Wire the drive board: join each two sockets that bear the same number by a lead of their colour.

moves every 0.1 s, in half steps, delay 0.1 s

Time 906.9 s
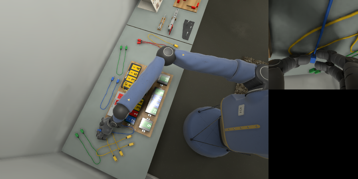C571 R427785270443580482500478402010t500481659i515515660m485514660e540710374

Ri500495500m500495500
Ri500495500m500495500
Ri500494499m500500499
Rt500503499i500498499m500498498
Rt500506498i500496498m500496497
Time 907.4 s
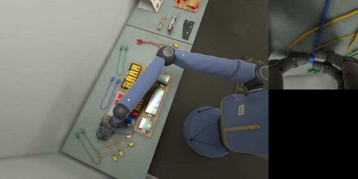C571 R427784269443580481500478403009t500479659i515511661m485509661e540710374

Rt500509497i500494497m500493497
Rt500509497i500493497
Rm500492496
Rt500508496
Rm500491495
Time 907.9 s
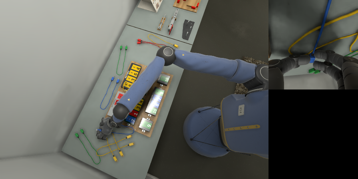C571 R427785270443580481500477403007t500482658i515511660m485510662e540710374

hold
R502502500t500513493i500489494m500487492
R502500500t500518489i500484491m500482489
R502496500t500519489
R502490500
R502486500t500519488i500483490m500481488
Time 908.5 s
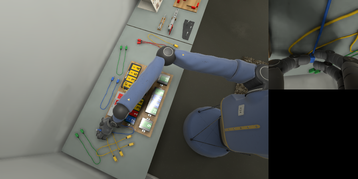C571 R427784270443580482500478403006t500482659i515511660m485510662e540710374

R504480497t500517490i500485492m500483490
R504476497t500514492i500487493m500485491
R504470497
R502466498
R502460498
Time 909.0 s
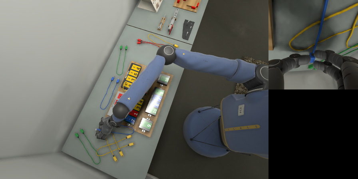C571 R427779270443580481500478403006t500482659i515511661m485510662e540708374

R502466498
hold
hold
R502498500
hold
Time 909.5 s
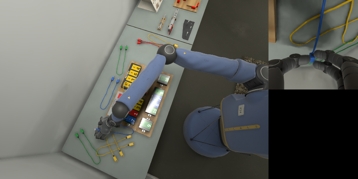C571 R427774270443580481500478403006t500482659i515511661m485510662e540705374

hold
R502460498504498501500e502474487
R502422498511492504500e504448481
R505390495520486506500t500515491e508426470
R505388497526480505500t500514492e511422465
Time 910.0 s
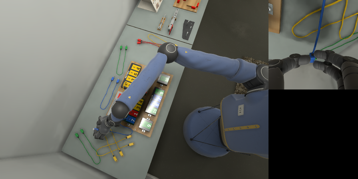C571 R427764270442580483505482402006t500482659i515511661m485510662e541699372

R505380497532476506500t500515491
R511384496534474505500
R526388497538470507500t500516491i500486492m500484490
R545394499542468506500t500518489i500485491m500482489
R569410500544466505500t500519488i500483490m500481488e533414481
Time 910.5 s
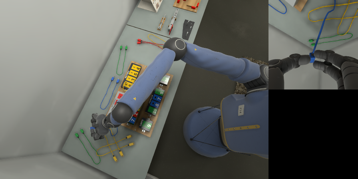C571 R431735270440579492529512405006t500482659i515511661m485510662e546677364

R588430500546466505500t500520487m500480487e537416492
R599456504547466503500e548406494
R605474505549466500500i500482489e550410494
R605490505549466498500e554410487
R604498509549466498500e554418487
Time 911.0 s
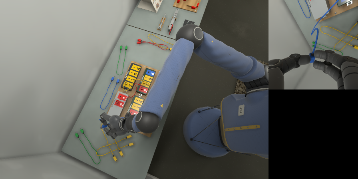C571 R454722272436577505554549431006t500482659i515511661m485510663e557653363

R602500518548466496500e547434492
R601502526550466494500e540448498
R597502533549466492500e555432489
R592502538549468492500e562428485
R588498543549468492500e554442493
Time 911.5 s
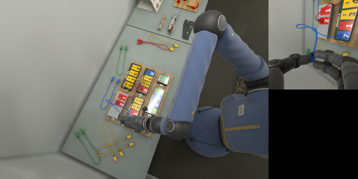C571 R479722280434573518569568477006t500482659i515511661m485510663e572633362

R583500548549470490500e549452498
R577502558549470488500e563440489
R574502564549472488500e566442493
R577498568550470486500e558456503
R576500572550472484500e544470514
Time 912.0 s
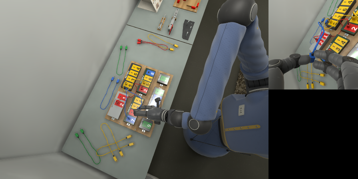C571 R499722296432567529573562527006t500482659i515511661m485510663e589616361

R577504576552472483500e559458500
R577508578552472483500e589438467
R578520574550474484500e588440451
R576538570547476482500e549468461
R561566561545478481500e495500464
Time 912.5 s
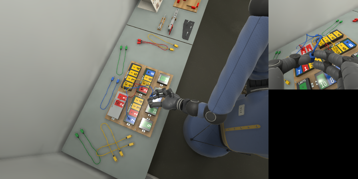C571 R518725317431559541566531568006t500482659i515511661m485510663e609603357

R545588548541480481500e455520448
R531602530538484484500t500519488i500483490m500481488e427536423
R519608512536486485500t500520488e411554404
R511604502530488488500t500517490i500486491m500483489e422556387
R506592499521492492500i500485491e449544380
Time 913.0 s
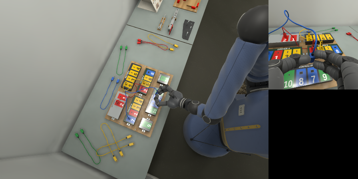C571 R527750327431554549555495583006t500482659i515511662m485510663e599608340

R504572499511494494500t500516491m500483490e463538408
R504552497505498497500t500518489i500484490m500482488e463536450
R502534500t500520487i500483489m500480487e468528482
Rt500517490i500485491m500483489
R502500498t500516491i500486492m500484490
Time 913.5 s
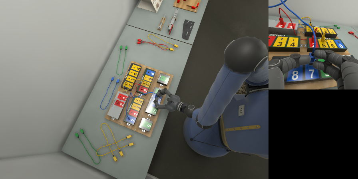C571 R527765328431552551552487584006t500482659i515511662m485510663e589618320

hold
hold
hold
R502504500
R503508504500498502500
R503512504
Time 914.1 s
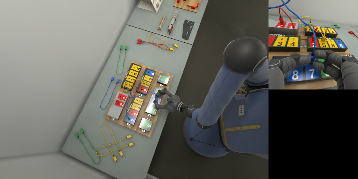C571 R527765327431552551552487584006t500482659i515511662m485510663e588619319

R503510504502498502500
R502506502502498502500
hold
hold
hold
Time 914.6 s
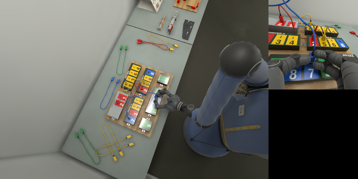C571 R527768328429550550551487585006t500482659i515511662m485510663e586621317

hold
R502498498500504502500
R502500500502506502500
hold
R502500500
R500502500
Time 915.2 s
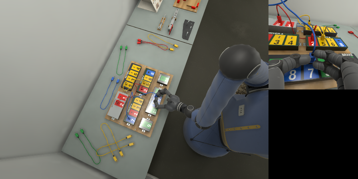C571 R527768329431550552553487584006t500482659i515511662m485510663e585622315

hold
R500500498
R502500498
hold
hold
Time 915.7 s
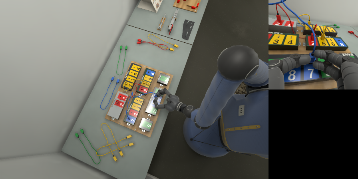C571 R527769329431550552553487584006t500482659i515511662m485510663e584623315

Rt500518490i500485491m500482489
Rt500516491i500486492m500484490
R502500498t500518490i500485491m500482489
R502502498t500519488i500483490m500481488
R502502498t500518490i500485491m500482489
Rt500517490m500483489
R502500500t500519489i500484490m500481488
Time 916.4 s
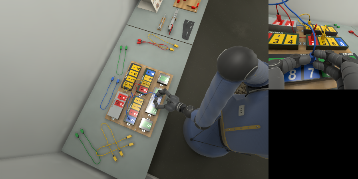C571 R527770329431549552553487584006t500482659i515511662m485510663e584624314

Rt500520488i500482489m500480487
Rt500521487i500482488m500479486
hold
hold
hold
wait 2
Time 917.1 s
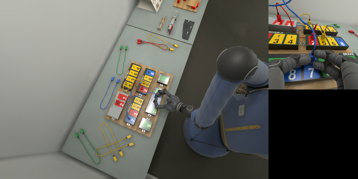C571 R527770329430550552553487584006t500482659i515511662m485510663e584624314

hold
hold
hold
hold
hold
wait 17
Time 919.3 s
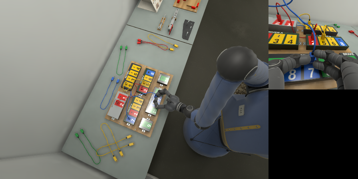C571 R527770329430550552553487584006t500482659i515511662m485510663e584624314

R502500500
R502504500
hold
R502506500
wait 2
R502504500
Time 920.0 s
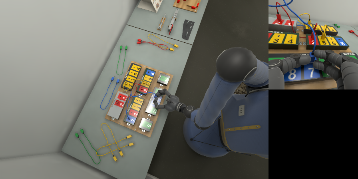C571 R527770329430549552553487584006t500482659i515511662m485510663e583624314

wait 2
R502506500
hold
R502506500
R502506500
hold
R502508500
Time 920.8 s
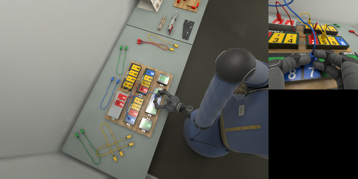C571 R527771329430549552553487584006t500482659i515511662m485510663e583625313

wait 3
R502508500
R502510500
R502512500
R502514500
hold
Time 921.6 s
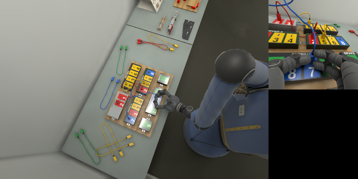C571 R527771329430549552553487584006t500482659i515511662m485510664e582626313

hold
hold
hold
hold
R500504500
R500502500
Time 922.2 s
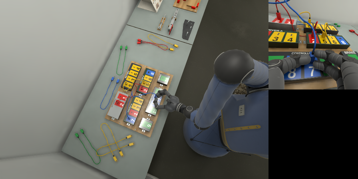C571 R527772329430549552553487584006t500482659i515511662m485510663e582626313

R502500500
R502498500
R502496500
R502494500
R502492500
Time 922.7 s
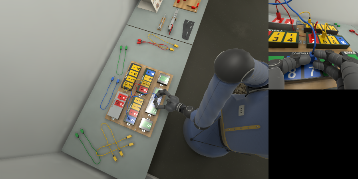C571 R527772329431550552553487584006t500482660i515511662m485510664e582626313

hold
R502494500
hold
hold
R502498498
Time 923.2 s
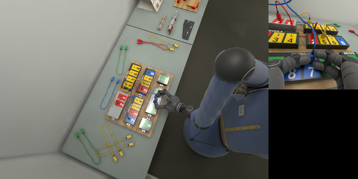C571 R527771329431550552553487584006t500482660i515511662m485510664e583625314

R502502498
R502504500e494506491
R502506500t500520488i500483490m500481487e494508491
R502506500t500522486i500481488m500479486
R502508500
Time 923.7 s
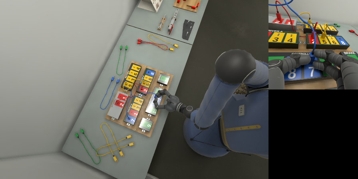C571 R527772329430549552553487584006t500482660i515511662m485510664e582625312

R500508500
R500510500
R500510500
R500512500
hold
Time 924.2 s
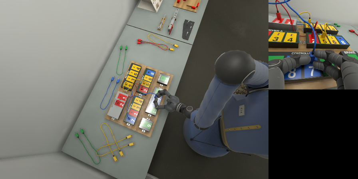C571 R527772329430549552553487584006t500482660i515511662m485510664e582626312

hold
R500512500
R500514500
hold
R500516500
hold
hold
R500518500
R500520500
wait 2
R500516500
R500512500
R500508500
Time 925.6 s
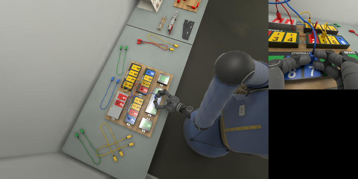C571 R527772329430549552553487584006t500482660i515511662m485510664e581626312

R500504500
R500500500
R500496500
hold
hold
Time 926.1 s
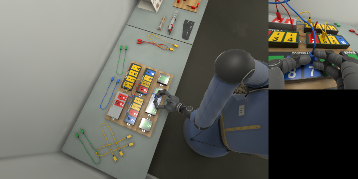C571 R527772329431550552553487584006t500482660i515511662m485510664e582625313

hold
Rt500517490i500485492m500484490
Rt500506497i500495498m500494497
Rt500499500i500501500m500501500
Rt500498500i500502500m500502500
Rt500496500i500504500m500504500
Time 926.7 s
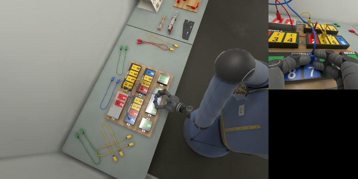C571 R527772329431550552553487584006t500482660i515511662m485510664e582625313

Rt500495500i500505500m500505500
Rt500489500i500514499m500515498
Rt500494499i500513498m500512497
Rt500499499i500508498m500509497
Ri500501499m500503498
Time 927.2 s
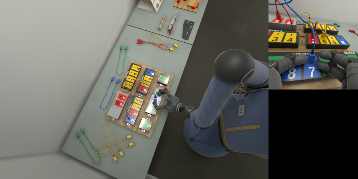C571 R527772329431550552553487584029t500472659i515524660m485523661e582625313

Rm500500499
hold
hold
hold
R502496498495506495500
R500494498490510490500
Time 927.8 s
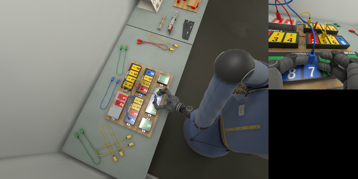C571 R527772329431550552553487583026t500475659i515524660m485524660e582625313

R498494500487512486500
R498496500487512484500
R498496498489512484500
R497496496489510486500
R499496496492508491500
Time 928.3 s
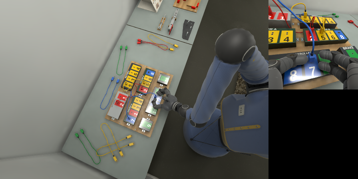C571 R527772329444563553561488578026t500475659i515523660m485524660e583621329

hold
hold
hold
Rt500504500i500495500m500495500
hold
Rt500504500m500495500
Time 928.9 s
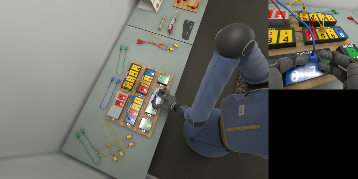C571 R527772329447566553562488577025t500476659i515523660m485523660e584620334

Rt500503500i500495500m500495500
Rt500503500i500495500m500495500
Rt500503500m500495500
Rt500504500i500495500m500495500
Rt500499500i500495500m500495500
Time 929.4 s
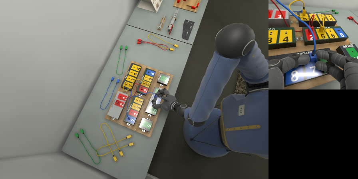C571 R527772329447566553562488577012t500481659i515515660m485515660e584620334

Ri500495500m500495500
Ri500501500m500495500
Rt500504498i500499499m500498499
Rt500509496i500495497m500496497
Rt500510495i500493496m500496496
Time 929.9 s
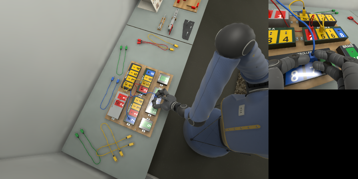C571 R527772329447566553562488577008t500480659i515512660m485509660e584620334

hold
Rt500511494i500490496m500495498
Rt500513493i500488495m500495498
Rt500515492i500487494m500494498
Rt500517490i500484492m500494497
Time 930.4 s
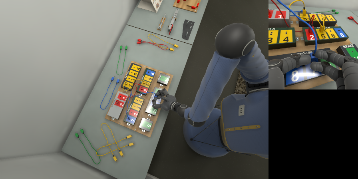C571 R526772329447566553562488577002t500483659i515513660m485503656e584620334

Rt500519488i500482491m500494497
R502498502t500520487i500480490m500494497
Rt500520487
Rt500520487i500479489
Rm500495498
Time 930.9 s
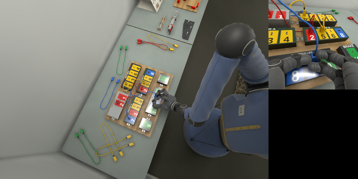C571 R526772329447566553562488577000t500484659i515514661m485498654e584620334

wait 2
R502500500t500521486i500478489m500495497
R502502500
R502504500
R502506500e494506493
R502508498
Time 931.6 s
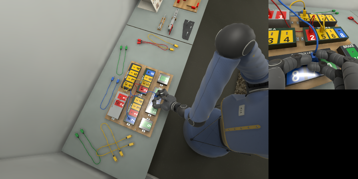C571 R526772329447566553562488577000t500485660i515514662m485497655e584620334

R502510498
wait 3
R502510500
R502512500
R502514500
R502514500
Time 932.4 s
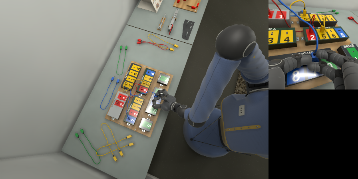C571 R526772328447566553562488577000t500485659i515514662m485497655e584620333

hold
hold
R504514499
R504516499
R504516499
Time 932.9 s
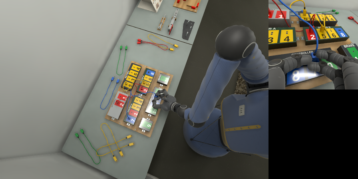C571 R526773328447566553562488577000t500486659i515514662m485497655e583620333

R504510499
hold
hold
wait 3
R502506500
R502504500
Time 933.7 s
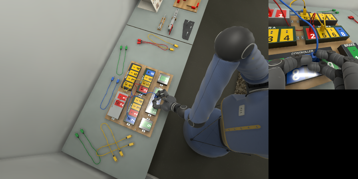C571 R527773328447566553562488577000t500486659i515514662m485497655e583621332

R502502500
R502500500
R502498500
R502496500
R502494500
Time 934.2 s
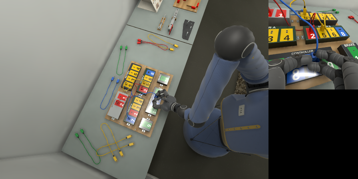C571 R527773328447566553562488577000t500486659i515514662m485497655e583621333

R502494500
R502492500
hold
Rt500521486i500477486m500494496
hold
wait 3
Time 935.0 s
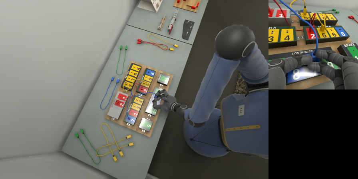C571 R527773328447566553562488577000t500486660i515514664m485497656e584620333

hold
Rt500518487i500479487m500496497
Rt500507493i500491492m500508501
Rt500493499i500505496m500517503
Rt500488499i500510497m500524504
R502494500t500487500i500512498m500521504
Rt500492500i500508500
Ri500503500
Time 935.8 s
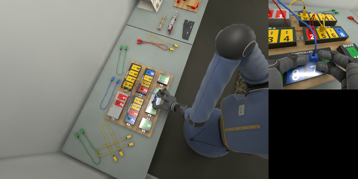C571 R527772328447566553562488577024t500475659i515523660m485520660e584620333

hold
Rt500501500
hold
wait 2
R516484491
R527466484
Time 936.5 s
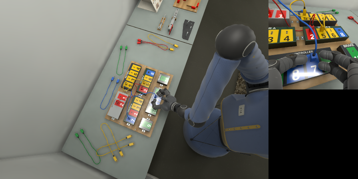C571 R527772328447566553562488577027t500475658i515525660m485524660e584620333

R528432486e553456512
R518406490e574442532
R511388496500500500500e585438546
R505388497e583444548
R502396498e576454544
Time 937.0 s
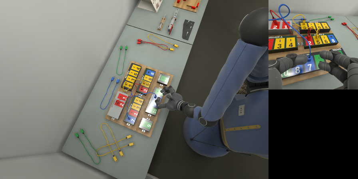C571 R532751326447566553562488577027t500475658i515524660m485524660e599608338

R502412498e564466534
R502446498
R500478498
hold
hold
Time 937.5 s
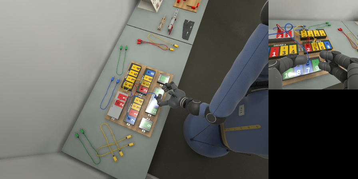C571 R532736326447566553562488577027t500475658i515524660m485524660e613600346

hold
hold
hold
R504498497
hold
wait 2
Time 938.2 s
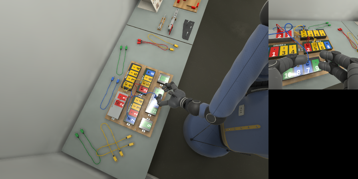C571 R532737326447566553562488577027t500475658i515524660m485524660e613600345

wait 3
Re490496500
hold
Re483492497
Re481492496
Re480490494
Re478492494
